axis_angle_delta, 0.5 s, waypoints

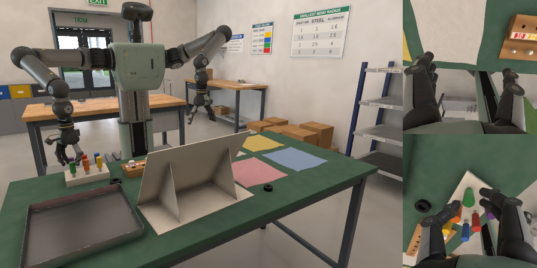R 454 -441 104, 0 0 -100, -78 -62 0, 36, tips 0 -28 145, 23 26 147, 0 26 147, -23 103 129. L 427 228 195, 0 0 -100, 0 -100 0, 126, tips 0 76 145, 23 -74 147, 0 -74 147, -23 -74 147. Base. Camera 1600 -456 537, -82 48 -30, 50 86 0

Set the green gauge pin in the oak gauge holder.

right position: 0.1 0.0 -1.4; rotation: -0.14 -0.98 -0.12 0.2; gripper: 3.6; thumb: 0.0 0.0 -0.1; index: 0.0 0.0 -0.1; middle: 0.0 0.0 -0.1; ring: 0.0 0.0 0.0
left position: 0.0 0.0 0.0; rotation: -0.42 -0.90 0.14 0.1
base: 0.0 0.0 0.0
